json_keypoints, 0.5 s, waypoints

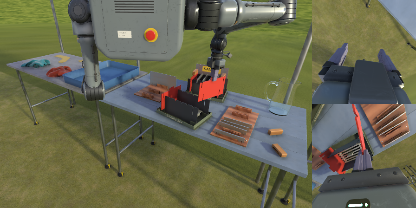R 356 -346 1173, 0 0 -100, -74 -67 0, 3. L 321 419 1043, 0 0 -100, 0 -100 0, 94. Base. Camera -778 -194 1592, 87 15 -48, 17 -98 0
{"right": {"points": [355.6, -345.3, 1293.0, 364.2, -338.0, 1172.9, 347.0, -353.5, 1173.0]}, "left": {"points": [321.2, 418.6, 1162.8, 321.1, 361.6, 1042.8, 321.1, 475.6, 1042.8]}, "base": [0.0, 0.0, 0.000]}

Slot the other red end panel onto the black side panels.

{"right": {"points": [319.6, -277.0, 1285.9, 325.1, -268.9, 1165.9, 314.2, -286.0, 1166.0]}, "left": {"points": [321.3, 418.5, 1162.7, 321.3, 361.5, 1042.7, 321.3, 475.5, 1042.7]}, "base": [0.1, 0.1, 0.000]}
